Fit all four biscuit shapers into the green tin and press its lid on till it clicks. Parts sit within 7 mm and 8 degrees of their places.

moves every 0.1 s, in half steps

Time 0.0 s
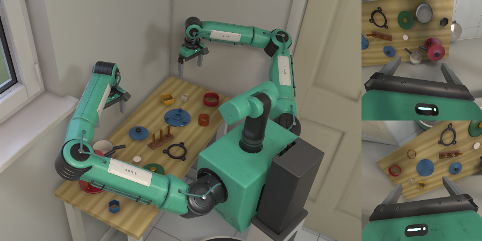C542 R521775636500600500429500429110e613735636 L443773548500600499428500430110e431732456

R502498498 L502498498
B500501504
B499505515
B497511529
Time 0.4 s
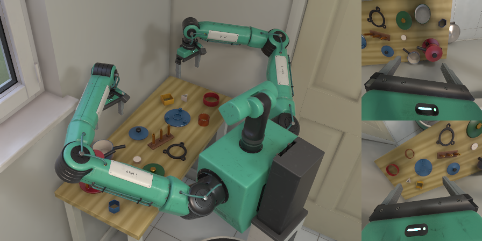C542 R516776633500600499431500427110e610735636 L441772544500600499431499428110e431732453

B496516542
B495519553
B494522562
B493524567
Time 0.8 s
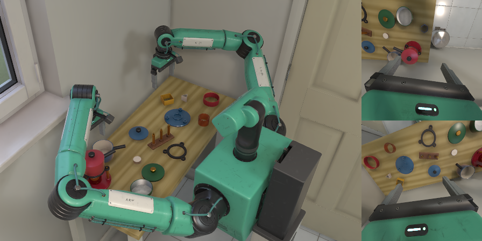C542 R487775612500600500445500417110e582735631 L428773510501600499444500417110e435732422

B493525571
B493525571
B493524567
B494522562
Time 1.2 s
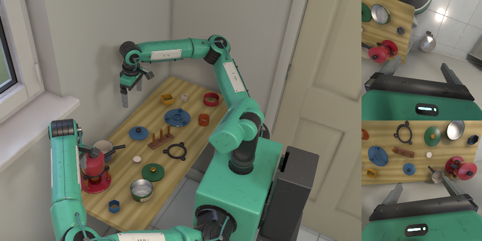C542 R458775579501600500464500407110e546735619 L422773468501600500463500407110e447732383

B495518553
B496514541
B498510527
B499505514
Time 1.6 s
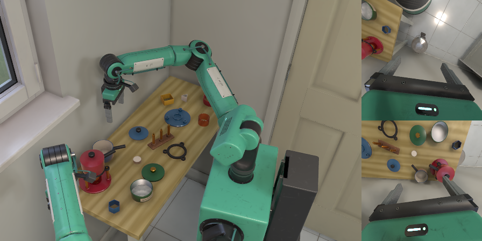C542 R445775560500600500474500403110e526735607 L422772445501600500473500404110e458732361

hold
hold
hold
hold
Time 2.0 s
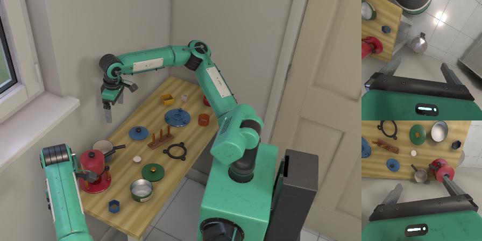C542 R445776561500600500475500403110e525735607 L423772446501600499474500404110e459732360

hold
hold
hold
hold
R502492500e496494498 L502492500e498496504
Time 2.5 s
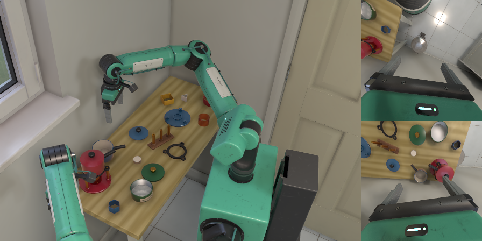C542 R445775560500600500475500403110e525735607 L422772446501600500474500404110e459732360

R502478498e496480498 L502478498e498480504
R502462498e496466498 L502462498e498466504
R504450500e494460498 L504450500e496460504
R504448500e494458498 L504448500e496458504
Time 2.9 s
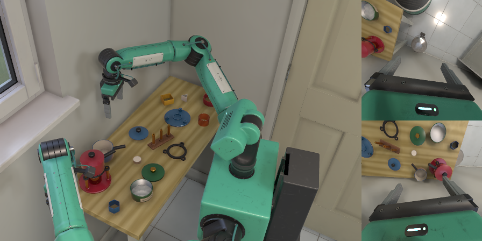C542 R445768560500600500475500403110e525728607 L422765445501600500474500404110e459725360

R502452500e496456496 L502452500e498456504
R502458500e496460496 L502458500e498460504
R502464498e496466498 L502466498e496466502
R502478498e494472500 L502478498e496472500
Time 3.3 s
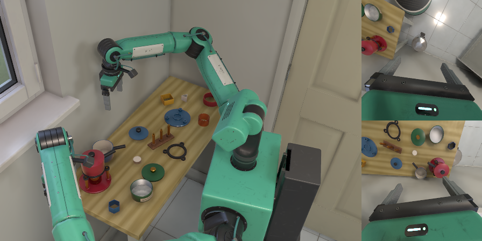C542 R445758560500600500475500403110e525719607 L422755445501600500474500404110e459716360

hold
hold
hold
hold
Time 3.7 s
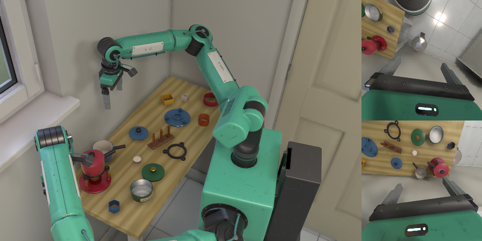C542 R445758560500600500475500403110e525718607 L422755445501600500474500404110e459714360

hold
R511504512500504500460
R519516525500510500460
R530530545500516500460
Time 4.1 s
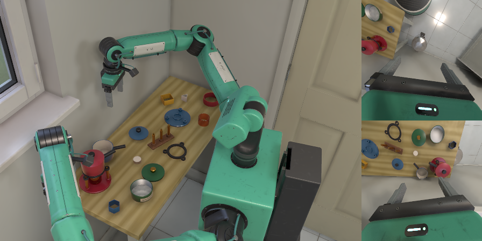C542 R447760563500600500471500404078e527719609 L422755445501600500474500404110e459714360

R539538560500520500472
R547544570500524500500e558532537
R551550574500526500500e564534537
R551552576500528500500e566540535
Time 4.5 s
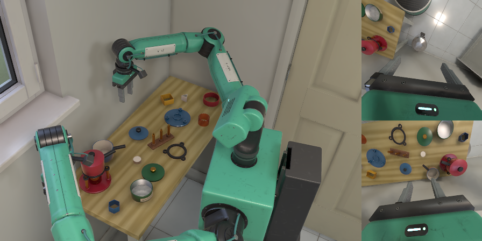C542 R456770578500600500454500411050e541726617 L422755446501600500474500404110e459714360

R549550576500528500500e561542529
R549550576500528500500e563542525
R551552574502528500500
R551550574502528500500
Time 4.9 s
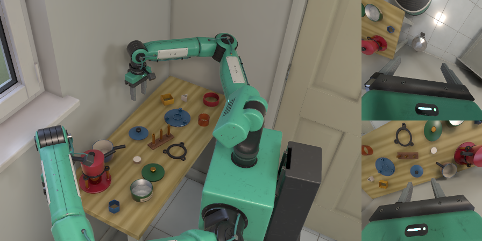C542 R467782595500600500436500423050e556736623 L422755446501600500474500404110e459714360

R549550574500526500500
R549550576500526500500
R549550576502528500500
R549550576502528500500
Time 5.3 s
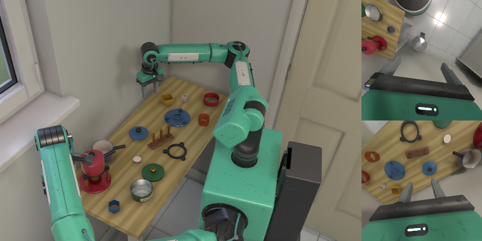C542 R478794612500600500421500438050e570747626 L423755446501600500474500404110e459714360

R551552576500528500500
R551552574500528500500
R549550574500526500500
R549550574502526500500
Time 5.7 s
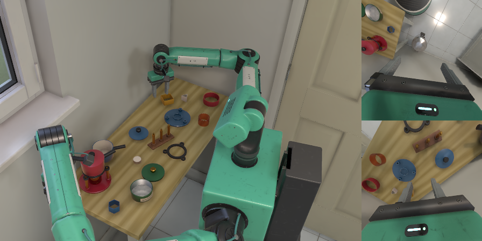C542 R489806630500600499410499456050e583755626 L423755446501600499474500404110e459714360

R549550574502528500500
R549548574500528500500
R549550574502526500500
R551550574502526500500
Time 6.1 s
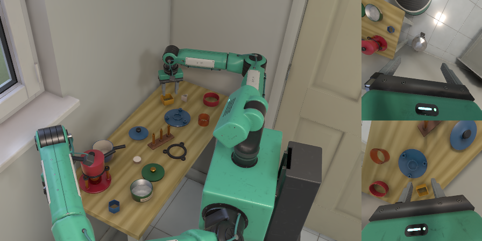C542 R500818647500600500403500476050e591759624 L423755446501600499474500404110e459714360

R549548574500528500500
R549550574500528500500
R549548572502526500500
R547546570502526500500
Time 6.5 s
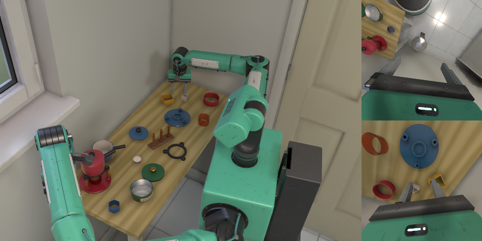C542 R510829664500600499400500497050e594761623 L423755446501600499474500404110e459714360

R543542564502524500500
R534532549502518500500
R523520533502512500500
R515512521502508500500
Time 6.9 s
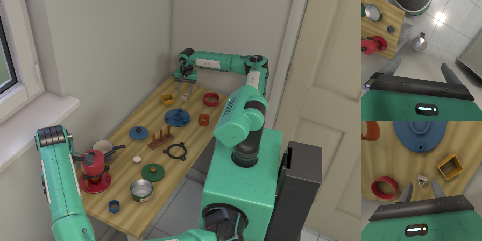C542 R518838676500600500401500512050e593761624 L423755446501600499474500404110e459714360

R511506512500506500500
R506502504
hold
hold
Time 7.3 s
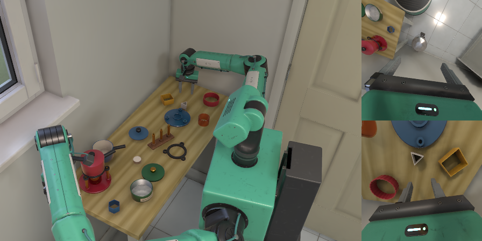C542 R519839678500600499401500515050e592760624 L423755446501600499474500404110e459714360

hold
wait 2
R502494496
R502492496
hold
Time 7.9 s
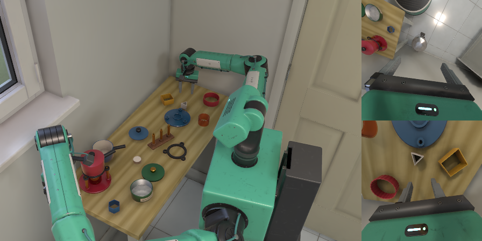C542 R519838677500600500401500515050e593761624 L423755446501600499474500404110e459714360

hold
hold
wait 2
R497498480496498500500
R494498462492496502500
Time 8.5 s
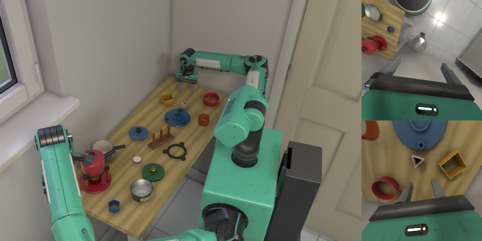C542 R518839675500600497401500513050e593761624 L423755446501600499474500404110e459714360

R492496446488496503500
R491496438486496503500
R492496450488496503500
R495498466492498500500
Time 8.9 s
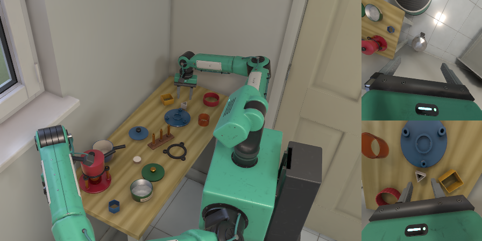C542 R516838664498599489401499510050e595761623 L423755446501600499474500404110e459714360

R497498480494498500500
R499498488
hold
hold
hold
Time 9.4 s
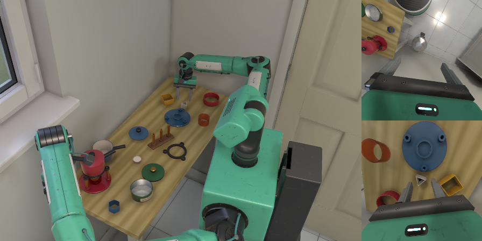C542 R516839662498599487400500510050e596761623 L423755446501600499474500404110e459714360

hold
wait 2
R502508498
R504520498500502500500
R504528498
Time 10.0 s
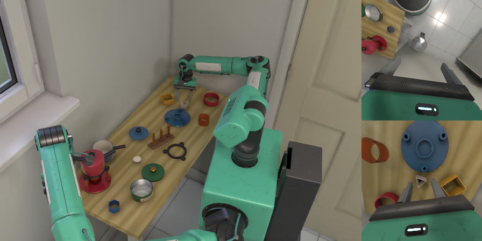C542 R516842662498599486401500511050e595761623 L423755446501600499474500404110e459714360

R502532498
R502530498
R502524498
hold
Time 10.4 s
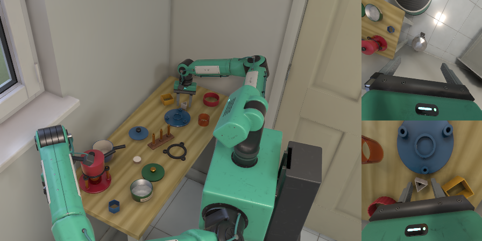C542 R517849662498599486401500511050e593761624 L422755446501600499474500404110e459714360

R502500498
hold
R500496498500500500476
hold
hold
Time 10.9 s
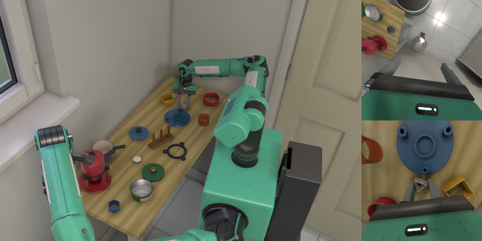C542 R516849662498599486401500511029e592761624 L423755446501600499474500404110e459714360

R502498498
hold
R502498498500500500496
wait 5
R502500498
hold
hold
R502484498
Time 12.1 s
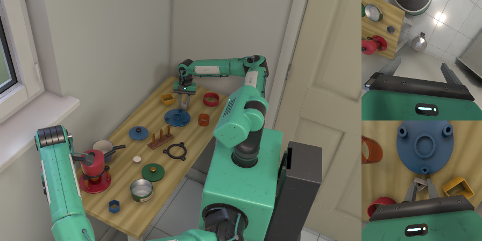C542 R516848662498599486401500511029e592761624 L422755446501600499474500404110e459714360

R502466496
R501444484
R504432466500498500500
R509448438500496500500
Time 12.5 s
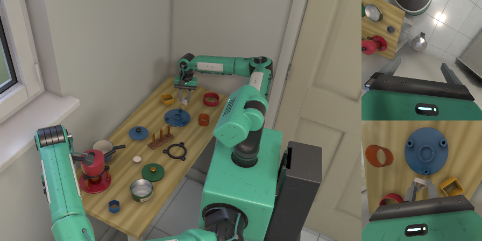C542 R517837657498599487400500510029e598761622 L423755446501600499474500404110e459714360

R512474409500496500500
R513490395498494500500e545514482
R513496393498494500500e537516484
R513498391498494500500
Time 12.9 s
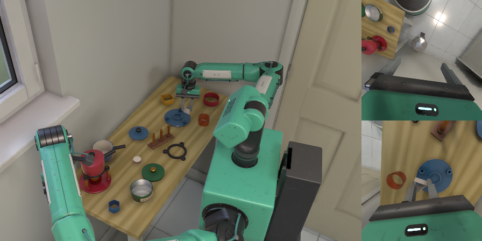C542 R520835634499599487400500505029e609764618 L423755446501600499474500404110e459714360

R513498393498496500500
R511498393500496500500
R509500391500494500500e516502493
R503498392498494500500e506506498
